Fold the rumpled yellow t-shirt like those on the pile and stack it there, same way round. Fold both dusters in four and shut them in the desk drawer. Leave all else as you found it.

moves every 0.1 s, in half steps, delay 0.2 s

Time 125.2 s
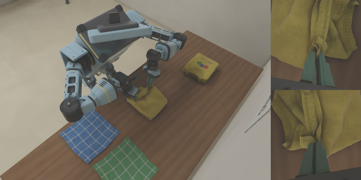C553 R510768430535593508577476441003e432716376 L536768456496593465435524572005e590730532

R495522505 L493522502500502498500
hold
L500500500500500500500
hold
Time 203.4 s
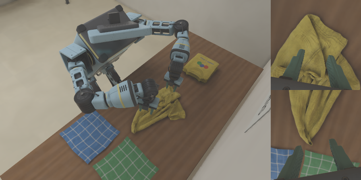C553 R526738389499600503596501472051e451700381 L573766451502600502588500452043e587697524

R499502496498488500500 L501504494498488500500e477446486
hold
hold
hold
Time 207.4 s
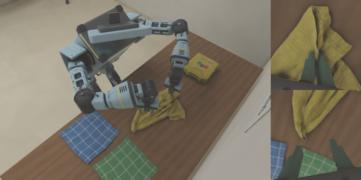C553 R526738387500600501599501486051e451701381 L575775451500600500585500448006e584692522

L494480507500512500500
L497490503
L500496502
hold
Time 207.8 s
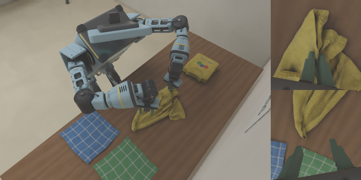C553 R526738387500600501599501486051e451701381 L573770453500600500579500439006e584689524

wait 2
R502500500
R512502509498492500500 L501500504497502503500
R528506521494484501500 L500498510492504506500
R547508534490476500500 L500498516487506511500
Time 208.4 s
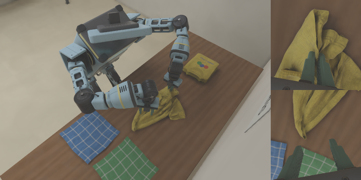C553 R526739387500600501599500486051e452701381 L573769453500600500579500439006e585689525

R559510543488468499497 L502498519484508515500
R565510545486466497500 L501498521484508515500
R565510545486466497500e556494532 L499496522484508515500
R565510547486466497500e557490537 L497496522484508515500
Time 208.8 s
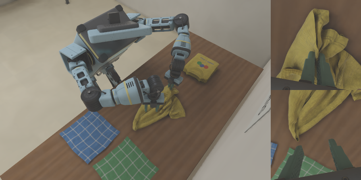C553 R537741395501600493600500507048e464701386 L573769457491599490576501435006e589692536

R565512547486464497500 L499496522482506516500
R565518545484466496500 L501498521484506515500
R565524545485468494500 L502498519487508513500
R565532547486468490500 L498500516487508513500
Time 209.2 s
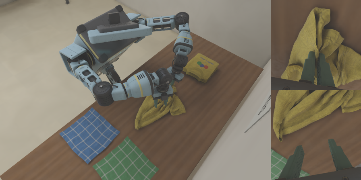C553 R553744406507598482593500536048e476700395 L573768462477595477572500430006e591697549

R565538547486468488500 L501500515488506514500
R565540547486470488500e535516533 L501500515489506512500
R567542545484470488497e536514538 L501498515489508512500
R567540545484470488500e536518540 L501500515489508512500
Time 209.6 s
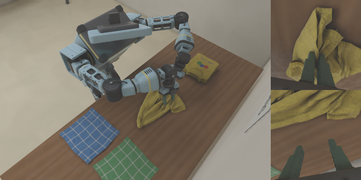C553 R568752417519595475582499557048e485704403 L573768465467590470568500427006e592702557

R563538546486470488500e536522540 L501498513489506512500
R551534537490476491500e523520530 L499500512491504510500
R537522525492484492500 L500500508494504507500
R519510515495492495500
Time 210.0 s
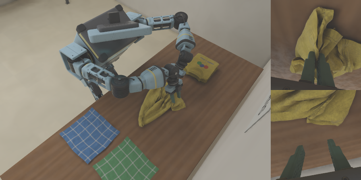C553 R580759425531591471569500572045e493708411 L573768468459584466564500424006e592706563

hold
R500500500
hold
hold
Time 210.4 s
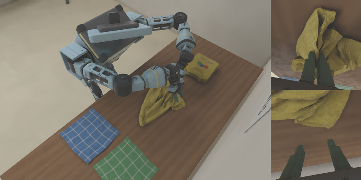C553 R583761428535589470565500576045e494709413 L573768469457583465563500423006e592707563

R507508504
R514518510
R523530514499500498500
R529536517
R532542520499500498500
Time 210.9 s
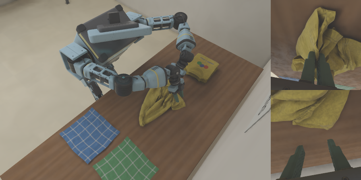C553 R586764429535589470565500576045e496711416 L573768469457583465563500423006e592707563

R533542518497500497500
R525546514
R518546509
R512540503
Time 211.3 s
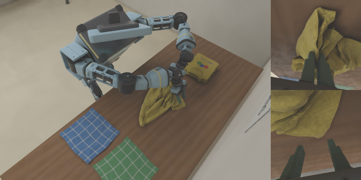C553 R593773433537588469565500576045e501717425 L573768469457583465563500423006e592707563

R506530501
R502514500
R500504500
R500500500500500498497
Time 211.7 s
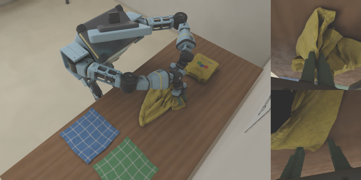C553 R595781434537587468565500576045e502722428 L573768469457583465563500423006e592707563

R500500500500500498496
R500500500500500500510
R500500500500500500503
R500500500
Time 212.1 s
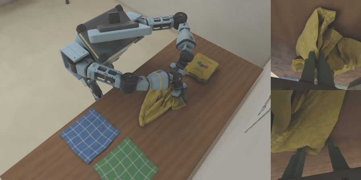C553 R595781434538587469565499576041e502722427 L573768469457583465563500423006e592707563

hold
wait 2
R500502500
R500504500
R500506500
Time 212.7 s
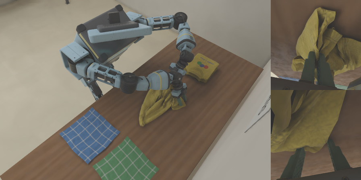C553 R595781434538587469565499576044e502722427 L573768469457583465563500423006e592707563

R500506500500500500490
R498508500
R498506500500500500490
R499506498500500502490
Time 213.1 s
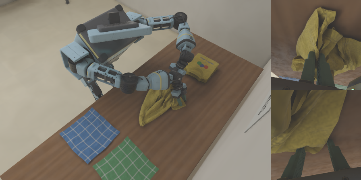C553 R595782434538587468565500576034e501722427 L572768469457583465563500423006e592707563

R499506498502498500490
R499506498502500500490
R499506498502500500492
R498506500500500500493
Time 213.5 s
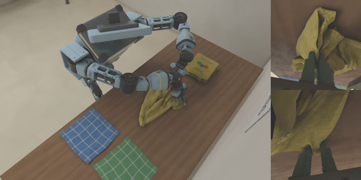C553 R594782433538587468565500576014e501722426 L573768469457583465563500423006e592707563

R498506500
hold
hold
hold
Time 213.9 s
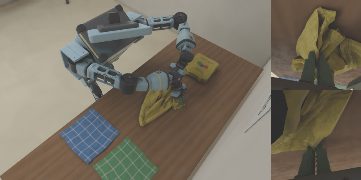C553 R594782433538587468565500576005e501722426 L573768469457583465563500423006e592707563

R498504500 L502498500
R495500495501504502500 L502494500500508498500
R490492489503508503500 L502488500501516494500
R483482484503514503500 L504480501504524491500
R478474480503518503500 L506474501505530489500
R477470478503520503500 L506472501505532489500
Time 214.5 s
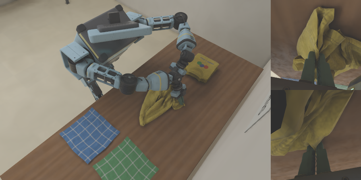C553 R592781431535588468568500573005e500721424 L573766469456585469557499418006e592705561

R479470478503520503500 L508474502505534489500
R479472478503520503500 L508474502505534489500
R476472480503520503500 L508472502505534489500
R477470478503520503500 L508472500505534489500
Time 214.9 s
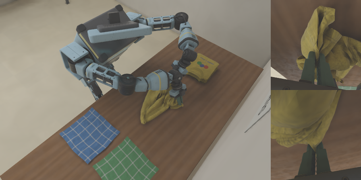C553 R587774426528589465578499562005e499717421 L575760469458589483534498406006e592701554

R477470478503520503500 L508472500503532488500e494474472
R478472482503520503500 L509474498499532487500
R478470482505520503500 L511474497495530488500
R480468483507520504500 L512476493488528491500
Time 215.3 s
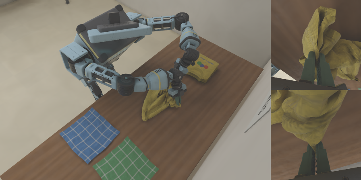C553 R582768422521591464587499549005e497714418 L577754469463593495510499401006e591697548

R481468483509522504500 L515476489481528493500
R481466485512522503500 L515476487477528492500
R479466485512520503500 L513476489477528492500
R479468485510520502500 L513476489479526493500
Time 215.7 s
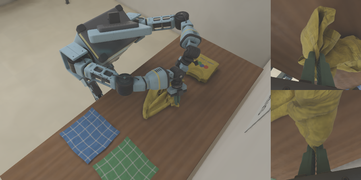C553 R578761418513593467594499535005e496710416 L579748468469595493487488402006e591696549

R481468485510520502500 L513476487479526493500
R481466485510522502500e492480492 L513474487479528493500
R479466485510522502500e495474495 L513476489479528493500e500502510
R479466485510520502500e493480494 L513474489477526494500e500498510
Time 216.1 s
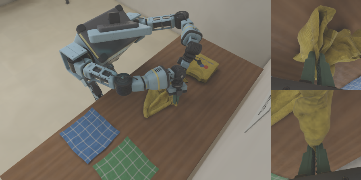C553 R573752415506596473598498517005e494707413 L583742464472594482464472411006e591696551

R481464485510520502500 L513474487477526494500
R481468485512520503500 L513476487479528493500
R481468485512520503500 L512476486480528491500
R482468489512522501500 L511476488482528489500
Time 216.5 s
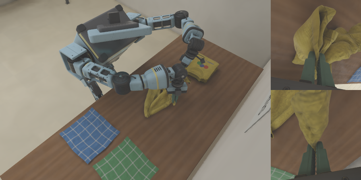C553 R569746412501598479600499504005e492703412 L585738462472592473447462424006e591697552

R483470494515522497500 L511478490487528487500
R484470496517520496500 L511478488488528483490
R483472494517520496500 L510480486488528483500
R484470496516520494500 L509480488488530483500
